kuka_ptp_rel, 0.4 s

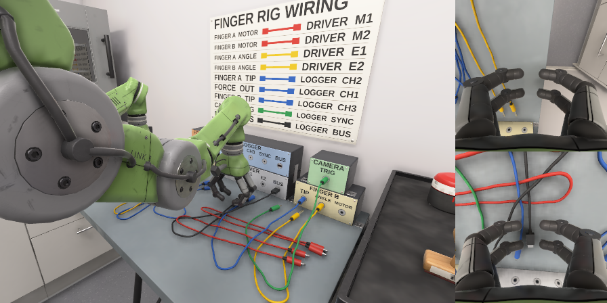R joints -19 11 38 55 133 129 54, 542 -36 21, 1 0 -100, -15 99 0, 25, tips 18 -21 131, 18 20 130, -18 21 131, -18 -20 130. L joints 16 -17 66 61 125 141 18, 465 311 60, 0 0 -100, 1 100 0, 21, tips 18 18 131, 18 -19 130, -18 -18 131, -18 18 131. Torso joints 722. Base. Camera 86 -402 370, 73 61 -32, 65 -76 1

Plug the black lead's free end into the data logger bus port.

R: PTP_REL {A1 -0.90, A2 2.05, A3 -4.48, A4 -0.34, A5 2.37, A6 -3.54, A7 8.96}
R: GRIP(24.9)
L: GRIP(21.2)
